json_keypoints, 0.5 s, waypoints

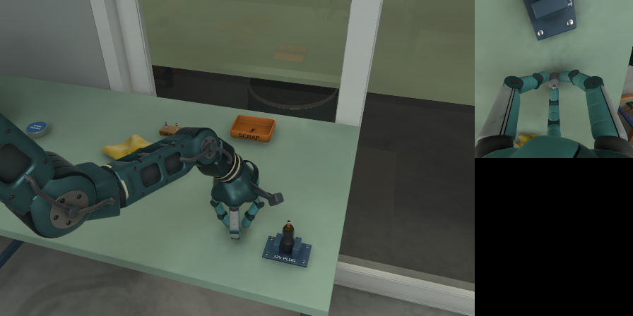R 494 -154 22, 0 -1 -100, -77 64 0, 22, tips 0 -19 153, 17 10 153, -17 10 152. Base. Camera -79 -429 708, 71 33 -62, 41 -91 -3
{"arm": {"points": [493.7, -153.3, 141.7, 509.9, -167.6, 21.7, 477.5, -140.5, 21.6], "thumb": [0.0, -18.6, 152.9], "index": [16.9, 9.7, 152.6], "middle": [-17.5, 10.1, 152.4]}, "base": [0.0, 0.0, 0.000]}

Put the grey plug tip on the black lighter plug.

{"arm": {"points": [492.9, -153.1, 150.3, 501.0, -160.4, 30.4, 484.9, -147.2, 30.3], "thumb": [0.0, -7.2, 148.8], "index": [4.7, 2.5, 146.6], "middle": [-6.0, 3.2, 147.1]}}
